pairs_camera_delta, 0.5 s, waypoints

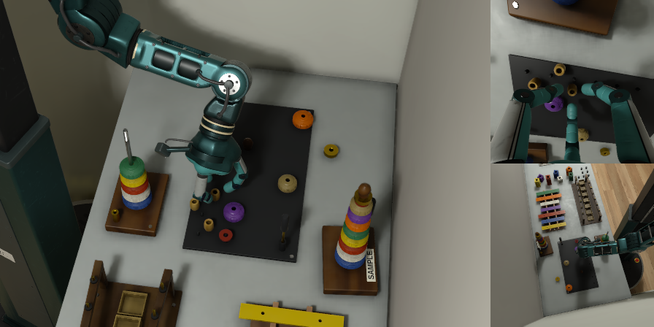R -58 44 1564, -1 59 81, 47 -71 53, 34, tips 0 -25 153, 23 13 152, -21 12 153. Base. Camera 1332, 1 -59 -81

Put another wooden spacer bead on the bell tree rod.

position x=+0 y=+13 z=+17 rotation rx=+0.0 ry=+0.0 rz=-0.1 grip=-17 thumb thumb_x=+0 thumb_y=+9 thumb_z=+0 index index_x=-7 index_y=-4 index_z=+0 middle middle_x=+9 middle_y=-5 middle_z=+0 | base forward=+0 left=+0 turn_left=+0.0
